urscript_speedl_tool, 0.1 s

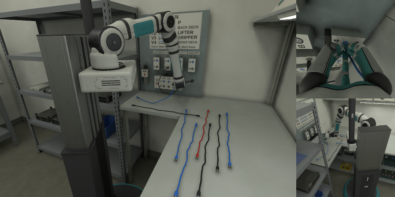R 245 386 1294, 16 27 95, -69 71 -9, 9, tips 0 -13 147, 12 -4 147, 8 9 147, -8 10 147, -12 -4 147. Base. Camera 530, -1 37 93, 100 2 0

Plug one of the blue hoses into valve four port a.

speedl(in_tool([-0.004, 0.013, -0.017, 0.00, 0.00, 0.00]), a=5)
rq_move(247)
set_thumb([0.000, 0.000, 0.000])
set_index([0.000, 0.000, 0.000])
set_middle([0.000, 0.000, 0.000])
set_ring([0.000, 0.000, 0.000])
set_little([0.000, 0.000, 0.000])
set_base([0.000, 0.000, 0.00])
